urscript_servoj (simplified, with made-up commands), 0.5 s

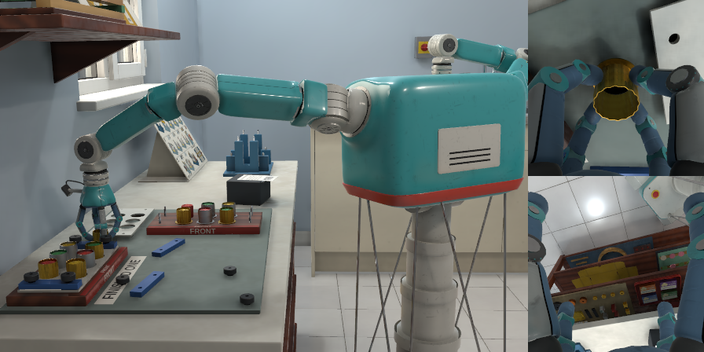R joints 80 81 -42 138 119 -101 -9, 281 -266 257, 0 0 -100, 0 100 0, 126, tips 0 -73 123, 72 0 123, 0 72 123, -72 0 123. L joints 65 99 -115 54 -41 60 -48, 267 790 35, 1 0 -100, 100 1 1, 34, tips 0 24 123, 24 0 123, 0 -24 123, -24 0 123. Torso joints 399. Base. Camera -1173 1026 457, 89 -42 -20, -43 -90 -2
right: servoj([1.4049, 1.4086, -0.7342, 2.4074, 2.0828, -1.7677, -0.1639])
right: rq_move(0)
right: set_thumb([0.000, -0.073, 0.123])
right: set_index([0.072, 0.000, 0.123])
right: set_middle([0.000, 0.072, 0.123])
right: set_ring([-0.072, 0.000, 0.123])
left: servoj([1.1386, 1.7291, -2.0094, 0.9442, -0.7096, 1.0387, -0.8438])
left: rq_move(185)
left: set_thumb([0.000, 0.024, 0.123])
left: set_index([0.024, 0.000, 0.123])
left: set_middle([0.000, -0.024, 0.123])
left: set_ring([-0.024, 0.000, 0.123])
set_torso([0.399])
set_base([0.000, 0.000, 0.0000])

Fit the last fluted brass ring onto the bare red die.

right: servoj([1.4043, 1.4099, -0.7337, 2.4079, 2.0831, -1.7672, -0.1646])
left: servoj([1.1770, 1.7601, -1.9989, 0.9627, -0.7552, 1.0704, -0.8230])
left: rq_move(219)
left: set_thumb([0.000, 0.015, 0.119])
left: set_index([0.011, 0.000, 0.118])
left: set_middle([0.000, -0.011, 0.118])
left: set_ring([-0.011, 0.000, 0.118])
set_base([0.000, 0.000, 0.0001])
